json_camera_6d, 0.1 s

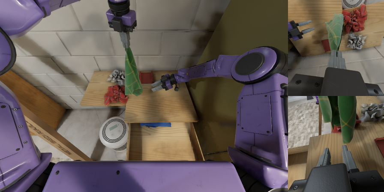R 68 -60 668, -84 32 44, 0 -81 58, 32. L -81 -240 441, 0 44 90, -94 -30 15, 2. Base. Head 0 54. Camera 1529, 0 -58 -81
{"right": {"position": [0.068, -0.060, 0.668], "rotation": [-0.546, -0.486, -0.682, -0.003, -0.814, 0.581], "gripper": 0.032}, "left": {"position": [-0.081, -0.240, 0.441], "rotation": [-0.338, 0.847, -0.410, -0.941, -0.304, 0.148], "gripper": 0.002}, "base": [0.000, 0.000, 0.000], "head": [-0.001, 0.949]}

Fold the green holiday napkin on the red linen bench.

{"right": {"position": [0.036, -0.052, 0.654], "rotation": [-0.486, -0.506, -0.713, -0.004, -0.814, 0.580], "gripper": 0.030}, "left": {"position": [-0.081, -0.240, 0.441], "rotation": [-0.339, 0.847, -0.410, -0.941, -0.305, 0.148], "gripper": 0.000}, "base": [0.000, 0.000, 0.001], "head": [-0.001, 0.946]}
